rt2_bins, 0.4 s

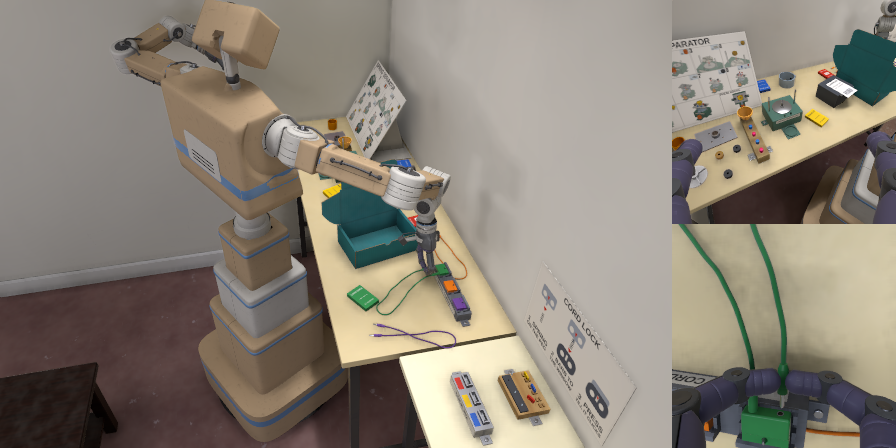R 287 -527 33, -9 -15 -99, 47 87 -17, 2, tips 0 -10 130, 0 9 130. L 285 419 395, 47 -75 -46, -82 -57 8, 126, tips 0 75 146, 0 -74 147. Base. Camera -646 -1243 1159, 49 60 -63, 76 -65 -3

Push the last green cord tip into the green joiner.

0 128 126 126 127 128 124 255 128 128 128 128 128 128 128 128 128 128 128 128 0 128 128 128 128 128 128 128 128 128
